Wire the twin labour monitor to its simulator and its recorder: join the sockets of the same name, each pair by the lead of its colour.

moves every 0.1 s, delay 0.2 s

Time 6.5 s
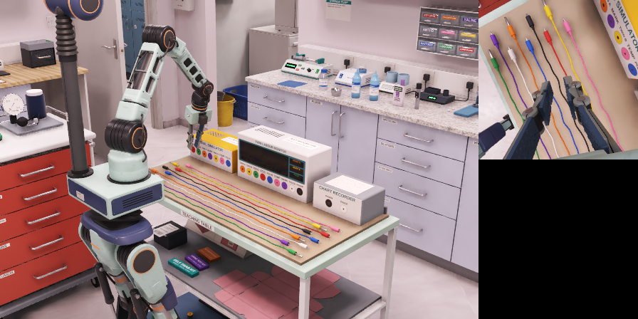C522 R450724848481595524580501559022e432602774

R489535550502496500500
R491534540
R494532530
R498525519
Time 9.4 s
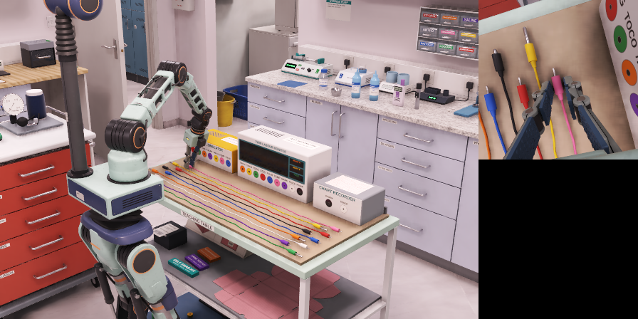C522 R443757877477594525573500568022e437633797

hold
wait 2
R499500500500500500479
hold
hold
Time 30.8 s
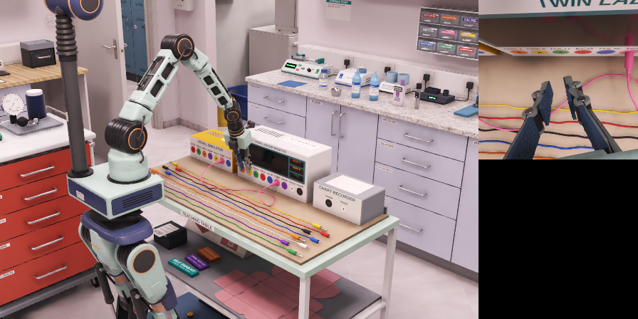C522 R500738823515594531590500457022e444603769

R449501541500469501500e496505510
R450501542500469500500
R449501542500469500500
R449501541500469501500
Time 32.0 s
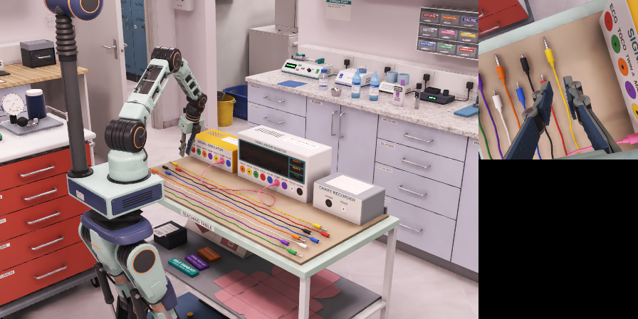C522 R435742877476594524573501568022e431622793

R487523511
R494515505501500500500
R498507502
hold
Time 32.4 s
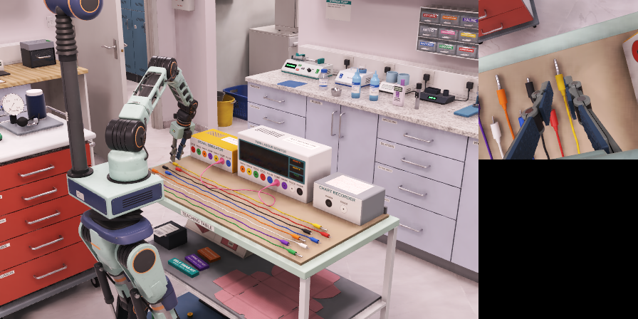C522 R427751882476594524572501569022e428630799

hold
R501500499
R501501500
R501506501500501500500
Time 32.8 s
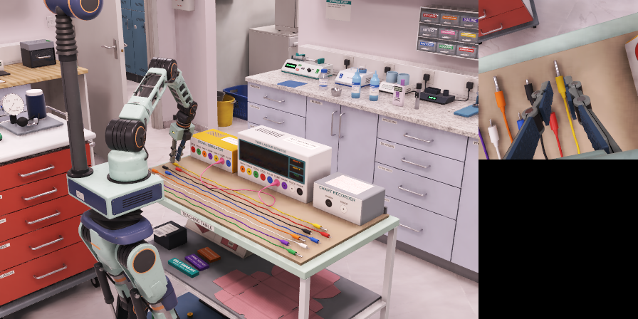C522 R427752883476594524572501569022e428631799

R502511502
R501513501
R501511501501500499500
R500507500
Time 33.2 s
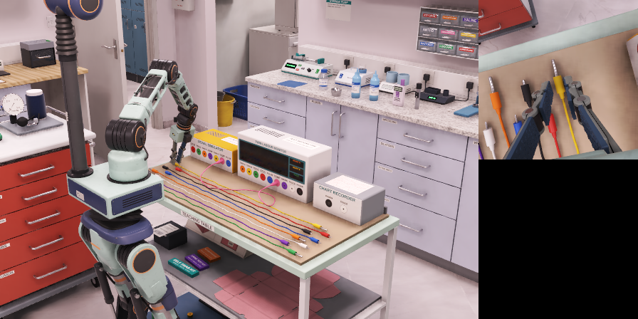C522 R428756883476594524573501568022e429633800

hold
hold
R500501500500500500478
hold
R500501500
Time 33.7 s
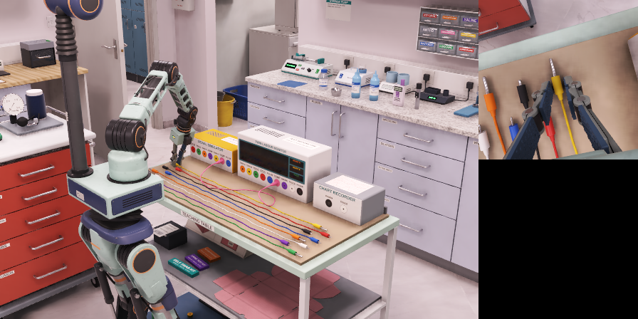C522 R428757883477594525573500568022e429634800

hold
hold
hold
hold
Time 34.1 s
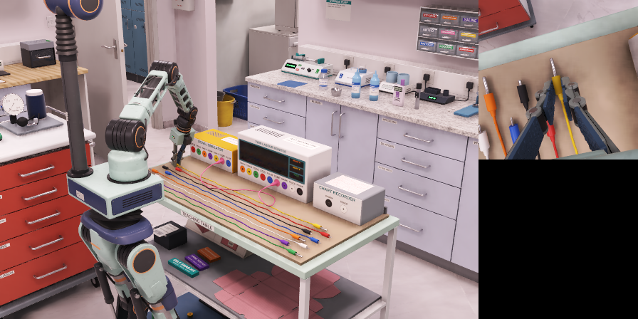C522 R428757883477594525573500568013e429634800

hold
R500492500
R500481500500502500500
R502471499500511501500
R504468497499520501500
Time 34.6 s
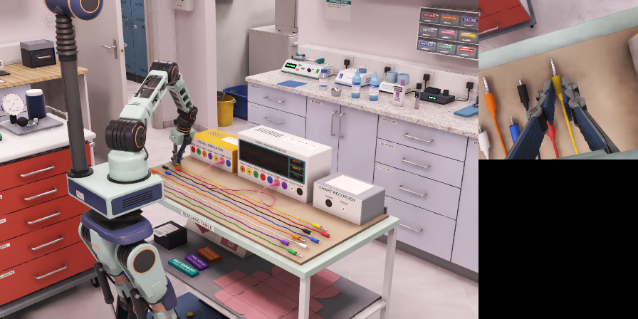C522 R428755883477594525573499568012e428631799

R509471493499526500500
R513477491499529500500
R518483488500530500500
R520489487499530500500
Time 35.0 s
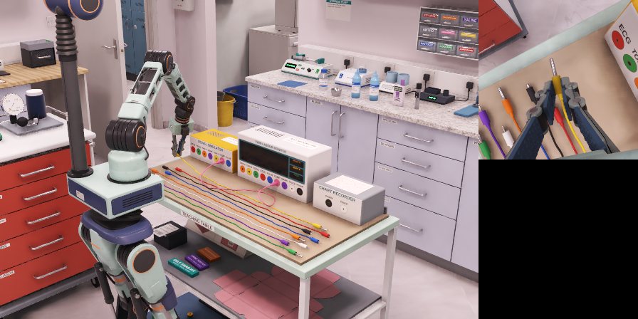C522 R431743881485594531591500542012e422618794

R520494487499530500500e474489496
R520496487499530500500e471493498
R520498486499530499500
R521500486499530499500
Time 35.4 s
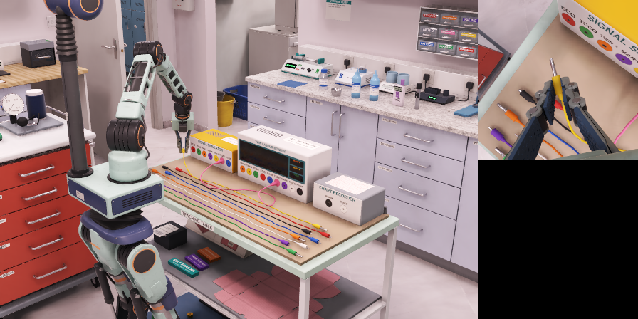C522 R439738875500594534600501498012e412613791

R522502486500530500500
R523504486500530500500
R526506486499530500500
R527510489499527500500
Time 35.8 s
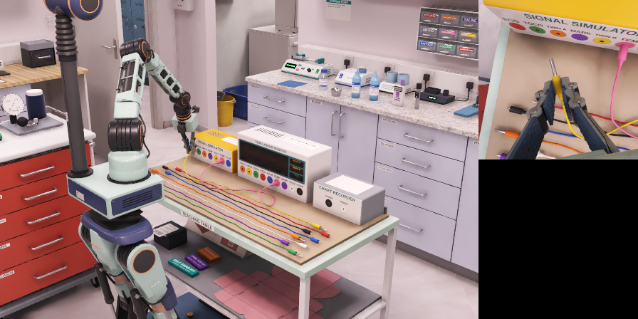C522 R449738869515594530589501455012e402614792

R526516496500518500500
R524520501500510499500
R517517505
R508512506
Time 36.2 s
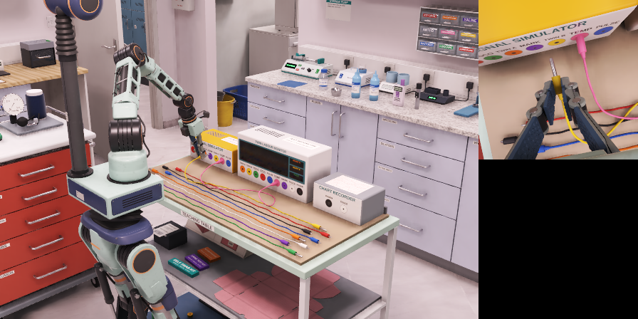C522 R460743866524594523569500428012e400622798

R503506503
R501502501
R500500500
hold
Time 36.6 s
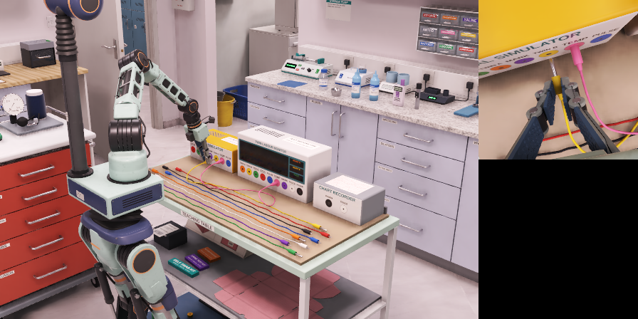C522 R463748867525594523568500427012e401625800

hold
hold
R501499502
R503499503500499500500
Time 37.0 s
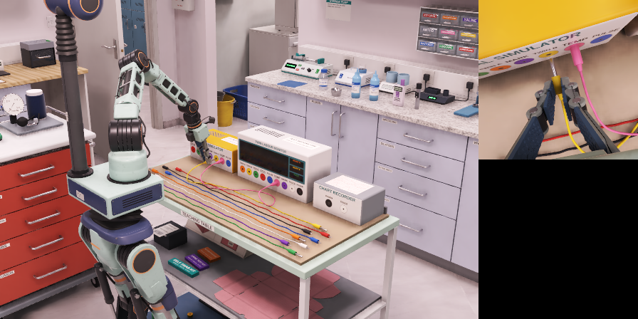C522 R463748867525594523568500427012e401625800

R504500504
R503500504
R503500504
R504500503
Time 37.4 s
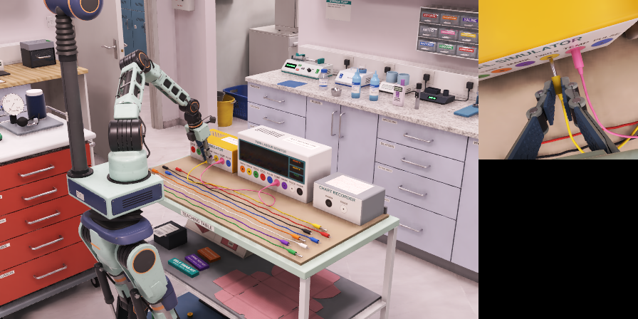C522 R465748869525594523569500427012e402626800

R504500503
R504500503
R504500504
R504500504
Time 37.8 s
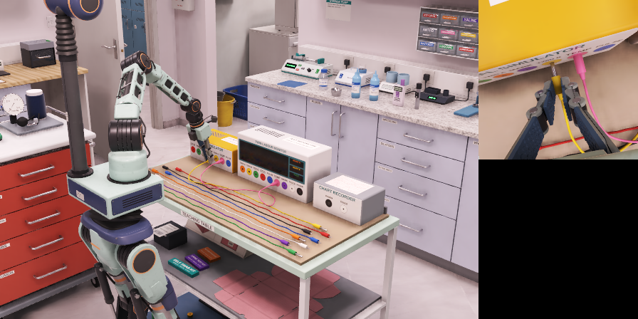C522 R466747870525594523569500428012e404628801

R504500504
R505500504
R505500505
R505500505
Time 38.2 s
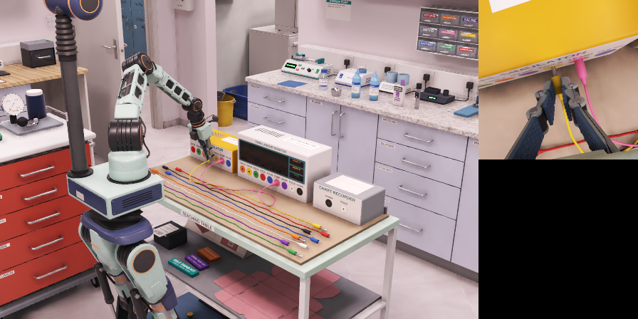C522 R467747872524594523569500427012e405629801

R506500505
R507500506
R508499507
R508499507
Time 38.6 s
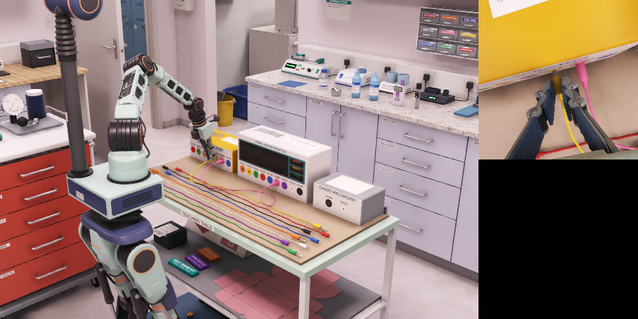C522 R468747873524594522569500427012e406630802

R508499507
R508499507
R508499507
R510499509
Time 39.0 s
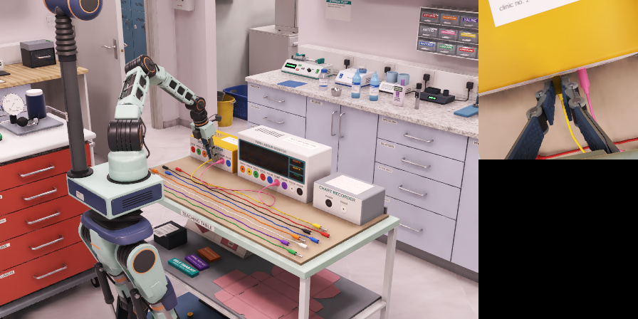C522 R470747874524595522569500427012e407632803

R511499510e501506502
R513498512e501506502
R514497513
R514496513
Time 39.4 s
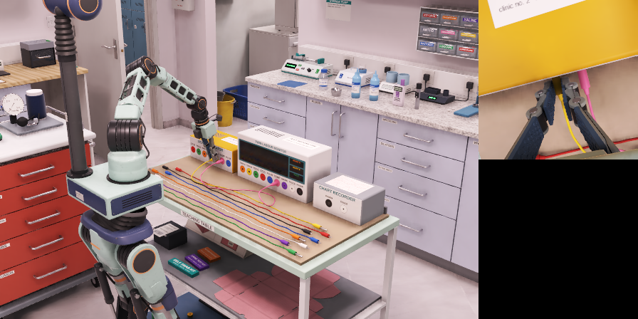C522 R470748874522595521569500427013e407634803

R501501500500500500500
R501502500
hold
hold
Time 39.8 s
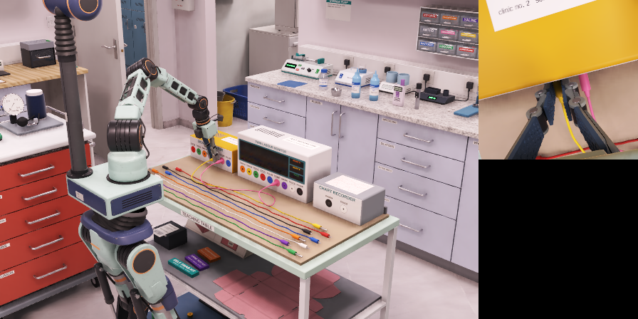C522 R471748875521596520569500427013e408633803

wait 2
R501501499
R500501498
hold
R499501498
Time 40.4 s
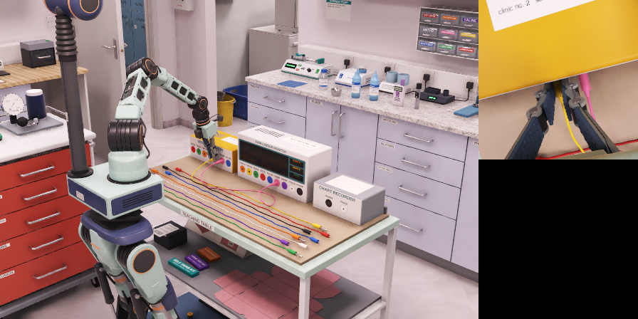C522 R471748875522595520569500427013e408633803

hold
hold
R500500500500500500500
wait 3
R500500500500500500510
hold
hold
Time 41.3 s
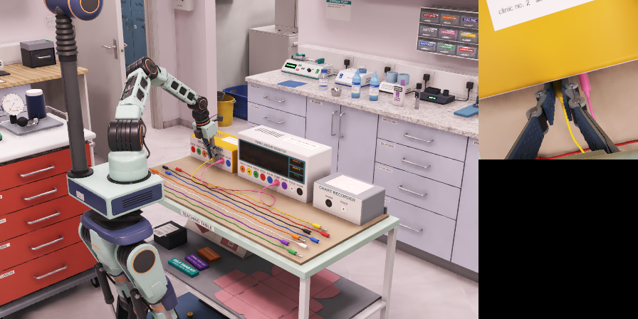C522 R471748875522595521569500427013e408633803

R500500500
R499497498
R495489494
R496480484
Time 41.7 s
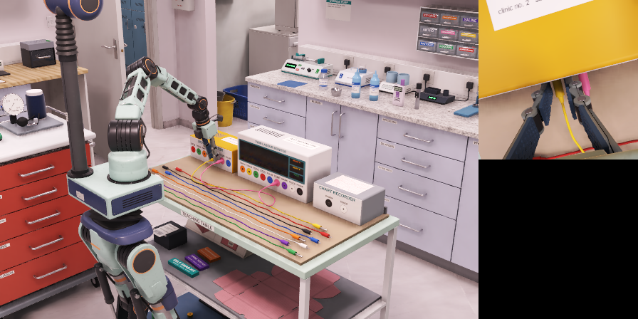C522 R471748875522595521569500427023e407633803

R505476468
R519479455499503500500
R530488449499508500500
R535496449500513500500
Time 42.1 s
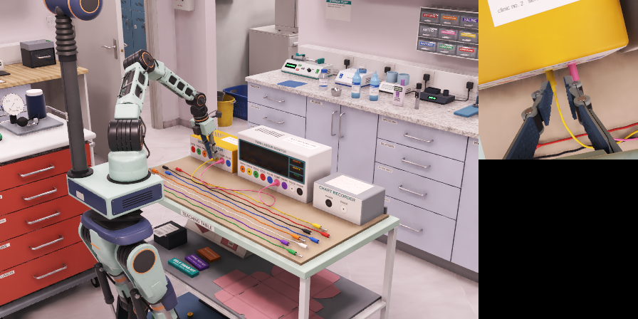C522 R471739865522595521568500427023e407620796

R539500448500517500500e513490492
R540501447499519500500e512495495
R539501448499520500500e513497496
R539501448500521500500e514499497
